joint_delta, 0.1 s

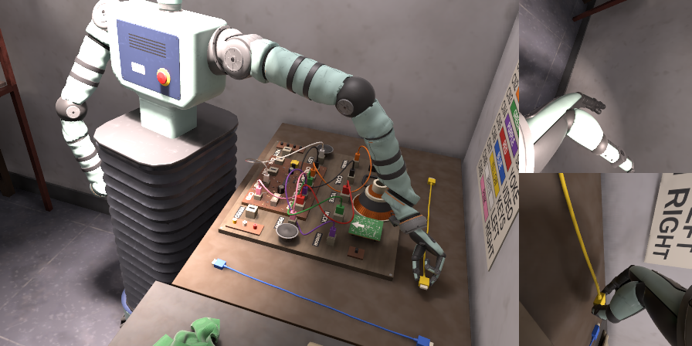R joints -4 91 -71 66 -145 49 -103, -19 -814 837, -68 -16 -72, 23 -97 1, 8, tips 12 25 105, 12 54 106, 6 36 57. L joints -35 16 -38 55 26 93 100, 52 302 710, 94 1 35, -27 -61 74, 81, tips 13 10 103, 18 -89 104, 3 -90 105. Torso joints 319. Base. Camera -846 -863 1613, 69 45 -56, 57 -82 4

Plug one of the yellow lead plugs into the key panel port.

R499595507623540547507493t502515496i502486496m500500497 Lt500500500i500500500m500500500 B500500500
